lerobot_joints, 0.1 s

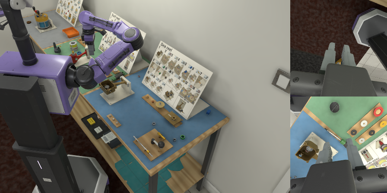R joints 125 47 73 114 -31 -108 -2, 428 -151 231, 0 0 -100, 98 18 0, 34. L joints 155 59 39 112 -26 -108 36, 438 296 256, 0 0 -100, -60 -80 0, 17. Torso joints 720. Base. Camera -824 -650 1043, 74 10 -67, 14 -99 0
{"right_j1.pos": 124.5, "right_j2.pos": 47.1, "right_j3.pos": 73.0, "right_j4.pos": 114.3, "right_j5.pos": -30.8, "right_j6.pos": -108.0, "right_j7.pos": -2.4, "right_grip.pos": 36, "left_j1.pos": 155.2, "left_j2.pos": 59.2, "left_j3.pos": 39.4, "left_j4.pos": 112.2, "left_j5.pos": -25.9, "left_j6.pos": -108.0, "left_j7.pos": 36.1, "left_grip.pos": 19, "t1.pos": 719.5, "forward.pos": 0.0, "left.pos": 0.0, "turn_left.pos": 0.0}

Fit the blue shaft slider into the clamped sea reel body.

{"right_j1.pos": 124.6, "right_j2.pos": 47.2, "right_j3.pos": 73.0, "right_j4.pos": 114.5, "right_j5.pos": -30.7, "right_j6.pos": -108.0, "right_j7.pos": -2.3, "right_grip.pos": 36, "left_j1.pos": 155.3, "left_j2.pos": 59.4, "left_j3.pos": 39.4, "left_j4.pos": 112.4, "left_j5.pos": -26.0, "left_j6.pos": -108.1, "left_j7.pos": 36.2, "left_grip.pos": 19, "t1.pos": 719.5, "forward.pos": -0.1, "left.pos": 0.0, "turn_left.pos": -6.7}
